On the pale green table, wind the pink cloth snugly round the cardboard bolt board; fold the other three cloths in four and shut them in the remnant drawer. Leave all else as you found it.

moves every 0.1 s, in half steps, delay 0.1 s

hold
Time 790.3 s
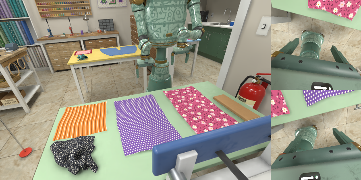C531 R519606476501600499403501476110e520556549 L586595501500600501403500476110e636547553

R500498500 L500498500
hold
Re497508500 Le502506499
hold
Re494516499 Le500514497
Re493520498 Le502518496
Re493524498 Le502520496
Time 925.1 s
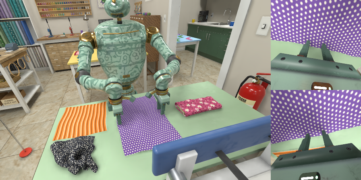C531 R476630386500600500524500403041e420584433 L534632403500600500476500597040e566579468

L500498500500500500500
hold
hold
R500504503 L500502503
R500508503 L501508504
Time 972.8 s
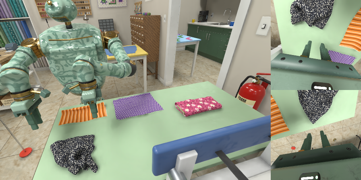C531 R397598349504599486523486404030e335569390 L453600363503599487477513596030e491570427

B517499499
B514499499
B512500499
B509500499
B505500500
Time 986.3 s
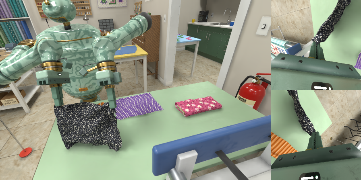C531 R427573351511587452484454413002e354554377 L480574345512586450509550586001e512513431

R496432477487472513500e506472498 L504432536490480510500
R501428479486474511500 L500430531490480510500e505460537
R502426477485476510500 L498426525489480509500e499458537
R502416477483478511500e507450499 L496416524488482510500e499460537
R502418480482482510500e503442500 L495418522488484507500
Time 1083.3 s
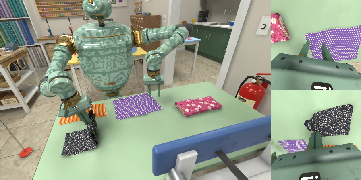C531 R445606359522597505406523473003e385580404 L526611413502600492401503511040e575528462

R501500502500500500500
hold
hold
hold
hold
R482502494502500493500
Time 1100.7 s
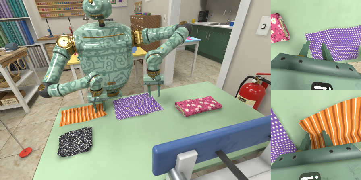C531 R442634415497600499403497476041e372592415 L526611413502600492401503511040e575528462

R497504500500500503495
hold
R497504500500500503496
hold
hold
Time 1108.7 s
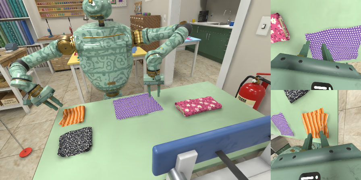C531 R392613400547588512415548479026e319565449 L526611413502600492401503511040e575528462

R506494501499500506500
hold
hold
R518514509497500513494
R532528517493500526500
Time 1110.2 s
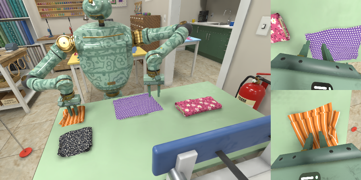C531 R404633405496600499403496476020e339586432 L526611413502600492401503511040e575528462

hold
hold
R478498495500500500540
R461498491500500500540
R472498495500500500540
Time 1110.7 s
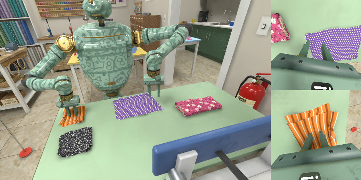C531 R401633404496600499403496476041e338585433 L526611413502600492401503511040e575528462

R490498498500500500510
hold
hold
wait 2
R501502502500500497500
R500500500502500493500
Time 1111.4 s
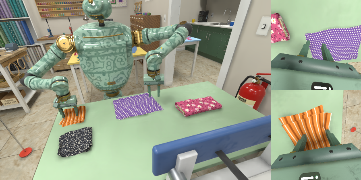C531 R399633404497600499403497476066e335583435 L526611413502600492401503511040e575528462

R498484501
R501464502500500497500
R509446498
R518438493
R527430488
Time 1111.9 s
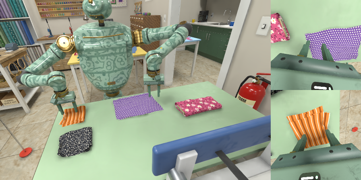C531 R400624403500600500403500476066e334579433 L526611413502600492401503511040e575528462

R529428489
R521454493
hold
hold
hold
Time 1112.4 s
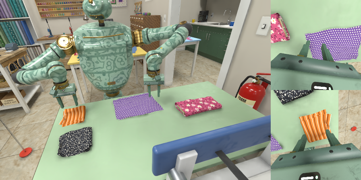C531 R405613401500600500403500476066e338573424 L526611413502600492401503511040e575528462

L464502507501492502516
L426504512504486502500
R497500500 L412506510504484502500
L413508507503484503500
L415510508503484503500
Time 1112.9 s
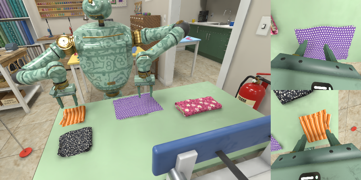C531 R405613401500600500403500476066e338573424 L511612415502600494400502501056e568526453

L415510508504484502500
L414512506504484502500
L416514505503486500500
L417514504503486500500
L416516502503486500500
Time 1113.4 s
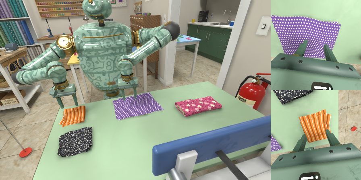C531 R405613401500600500403500476066e338573424 L487616416502600498401502486056e549525437

L418520501504486499500
L425520500504488499500
L452512501502492499500
hold
hold
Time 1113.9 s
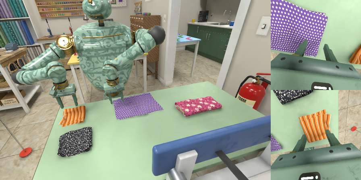C531 R405613401500600500403500476066e338573424 L469620416504600501403504476056e529528427

hold
L500500500
hold
L500500500
hold
hold
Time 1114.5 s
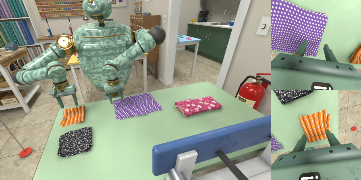C531 R405613401500600500403500476066e338573424 L470620416504600501403504476056e529528427

L503526500498500501506
L504552499
L504554499
L503544500
L501532502
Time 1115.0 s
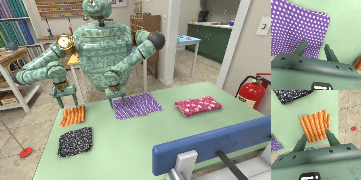C531 R405613401500600500403500476066e338573424 L470630416503600501403503476062e529534426

L500524500
L500518500
L500512500
hold
hold
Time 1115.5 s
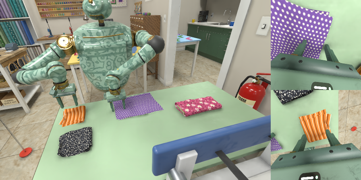C531 R405613402500600500403500476066e338573424 L470635416503600500403503476061e528539426

L501506502502500499500
hold
hold
L501506502500500497495
hold
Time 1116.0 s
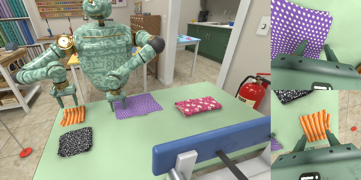C531 R405613401500600500403500476066e338573424 L470635416502600501403502476061e529539426

L504506502502500496495
L504506502
L504506502500500497495
hold
L504506502500500497495
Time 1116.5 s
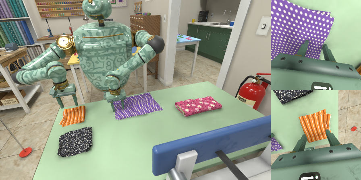C531 R405613401500600500403500476066e338573424 L470635415502600501403503476049e528539425

hold
hold
hold
L505506503502500496495
L507506502501500494500
L508506504501500494495
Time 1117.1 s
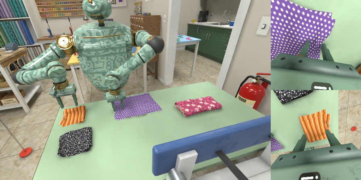C531 R405613401500600500403500476066e338573424 L470635415503600501403503476040e528539425

hold
L507506502500500497495
hold
L505506503500500497497
L507506502502500496493
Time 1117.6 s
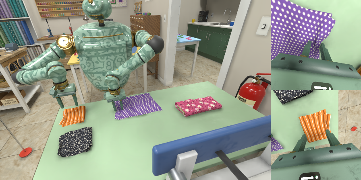C531 R405613401500600500403500476066e338573424 L470635415504600501403504476029e528539425

L508506504502502496493
L508506504502502496493
L507506502502500496500
L505506503500500497497
hold
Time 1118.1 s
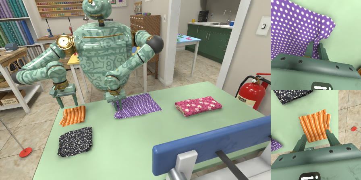C531 R405613401500600500403500476066e338573424 L471635416505600502403505476017e527539425

L505506503500500497500
hold
L505506503500500497493
L505504503502500496500
L504504502502500496496
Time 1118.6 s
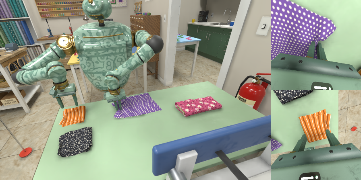C531 R405613401500600500403500476066e338573424 L471635416506600501403506476010e527538425

hold
L501504502502500499497
hold
hold
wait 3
L504490502498500501500
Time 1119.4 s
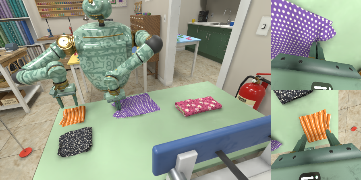C531 R405613401500600500403500476066e338573424 L471635416508600502403508476002e526538425

L507476502497500505500
L507468502498500507500
L505466503501500507500
L505466503498500507500
L505468503498500507500
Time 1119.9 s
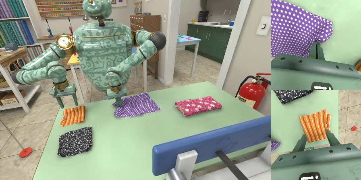C531 R405613401500600500403500476066e338573424 L472629416503600501403503476002e531534427

L504480502
hold
hold
hold
hold
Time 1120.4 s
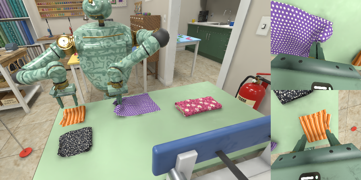C531 R405613401500600500403500476066e338573424 L473624416500600500403500476002e534531428

L510478502498500507500
L521458506496500514500
L528456508496500517500
L530464509497500515500
L533468509497500518500
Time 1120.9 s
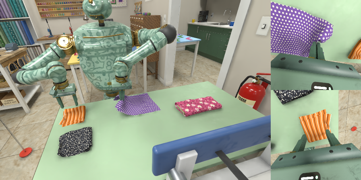C531 R405613401500600500403500476066e338573424 L478617417490599497403490476002e544528433

L535474510495502519500
L539480512495502522500
L543482514495500522500
L544486513495500522500
L544492513495500522500
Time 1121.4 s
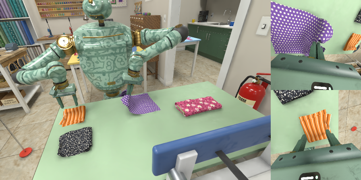C531 R405613401500600500403500476066e338573424 L489610420470595492407470477002e565530449

L544498513496500524500
L544504513495500525500
L543510511495500525500
L541514512495500525500
L540516511494500524500
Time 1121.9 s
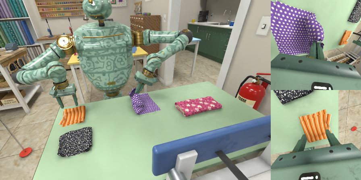C531 R405613401500600500403500476066e338573424 L501611424449585488417448479002e581540472

L540518511494500524500
L537522511494500524500
L533528509494500521500
L530534509495502519500
L526538507494502518500
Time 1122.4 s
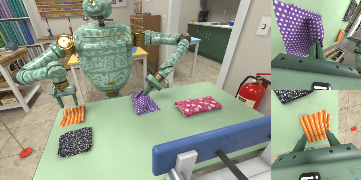C531 R405613401500600500403500476066e338573424 L511618426432571483431430482002e586548490

L522542505496500514500
L517542504498500507500
L508528504498500504500
hold
hold
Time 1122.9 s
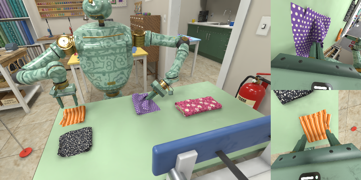C531 R405613401500600500403500476066e338573424 L516627427425564482438423484002e585554492

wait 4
L498498501
hold
L500498500
hold
hold
L501508502500500503500
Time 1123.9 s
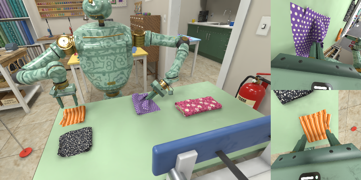C531 R405613401500600500403500476066e338573424 L516627427426564482438423484002e585553492

L503516500498500507500
L503512500
hold
hold
hold
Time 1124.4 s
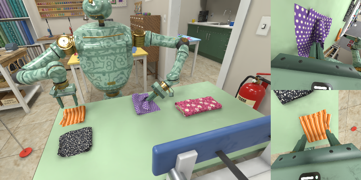C531 R405613401500600500403500476066e338573424 L516629427424562481440421485002e585555492

hold
L501496502500500500538
L503492503
L503490503
L501492502
hold
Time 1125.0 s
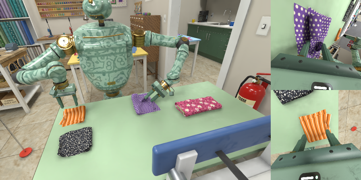C531 R405613401500600500403500476066e338573424 L517628428424562481440421485040e585554493

L500498500
hold
hold
hold
hold
